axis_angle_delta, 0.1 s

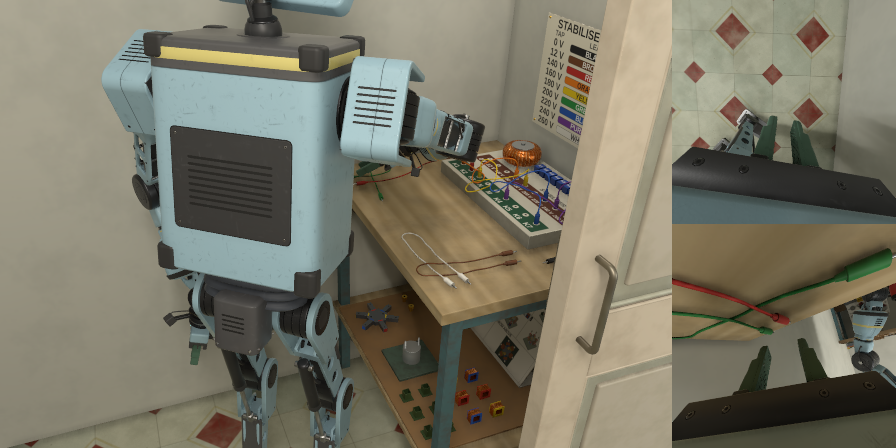R 522 -39 872, -14 81 -56, -98 -17 -1, 38. L 34 288 474, -15 21 -97, 88 47 -4, 20. Base. Camera -1054 -537 1682, 80 30 -52, 34 -94 -2

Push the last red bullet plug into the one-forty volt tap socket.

right position: -0.1 -0.2 -1.0; rotation: -0.82 -0.52 -0.22 0.1; gripper: 2.6
left position: 0.0 0.0 0.0
